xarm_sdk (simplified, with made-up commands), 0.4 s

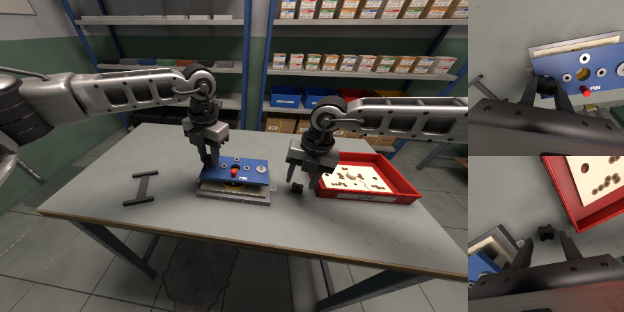R 430 -184 50, 0 0 -100, -37 -93 0, 52. L 462 81 101, 0 0 -100, -50 -87 0, 32. Base. Head 1 40. Camera 125 2 400, 76 2 -64, 2 -100 0
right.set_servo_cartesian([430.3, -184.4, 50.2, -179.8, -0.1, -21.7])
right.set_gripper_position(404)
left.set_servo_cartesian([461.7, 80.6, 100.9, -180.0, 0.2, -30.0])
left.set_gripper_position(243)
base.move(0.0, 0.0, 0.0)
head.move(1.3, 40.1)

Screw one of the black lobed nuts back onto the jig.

right.set_servo_cartesian([430.6, -184.4, 50.0, -179.9, -0.1, -21.7])
left.set_servo_cartesian([461.6, 80.6, 101.8, -179.7, -0.3, -35.9])
left.set_gripper_position(170)
base.move(-0.1, 0.0, 0.0)
